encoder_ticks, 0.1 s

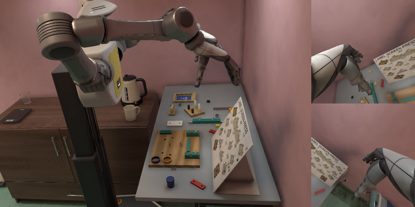R joints 2 128 10 123 103 -49 45, 536 -411 555, 0 0 -100, 100 0 0, 104, tips 9 -10 133, 25 112 135, 7 113 135, -11 113 131. L joints 91 49 -65 128 67 -97 95, 578 46 481, 0 0 -100, -100 0 0, 97, tips 9 10 133, 23 -112 135, 6 -94 133, -12 -102 132. Torso joints 909. Base. Camera 399 -1259 922, -7 89 -45, 99 3 -11
2069,3505,2166,3451,3218,1487,2556,104,9,-10,133,25,112,135,7,113,135,-11,113,131,3080,2611,1305,3506,2811,948,3133,97,9,10,133,23,-112,135,6,-94,133,-12,-102,132,909,0,0,2048

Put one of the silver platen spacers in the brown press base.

2068,3505,2166,3451,3218,1487,2556,104,9,-10,133,25,112,135,7,113,135,-11,113,131,3080,2611,1305,3506,2811,948,3133,73,9,10,133,17,-112,135,6,-48,88,-11,-43,83,909,0,0,2048
